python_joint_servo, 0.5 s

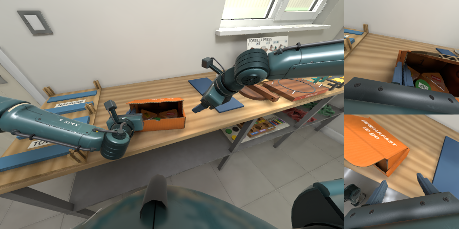R joints 133 53 -126 126 82 -50 23, 463 -160 151, 53 25 -81, 72 -63 27, 79. L joints 101 33 -124 131 6 -89 120, 497 120 97, 96 0 -28, 0 -100 2, 2. Torso joints 302. Base. Camera 112 -9 416, 74 -8 -67, -11 -99 0
right.servo_j([2.318, 0.917, -2.201, 2.206, 1.436, -0.871, 0.402])
right.gripper.move(0.079)
left.servo_j([1.763, 0.580, -2.173, 2.289, 0.105, -1.558, 2.087])
left.gripper.move(0.002)
torso.move(0.302)
base.move(0.000, 0.000, 0.000)

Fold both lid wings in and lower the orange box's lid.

right.servo_j([2.183, 0.465, -1.985, 1.663, 2.076, -1.387, -0.471])
right.gripper.move(0.110)
left.servo_j([1.765, 0.582, -2.170, 2.290, 0.112, -1.554, 2.087])
left.gripper.move(0.004)
torso.move(0.301)
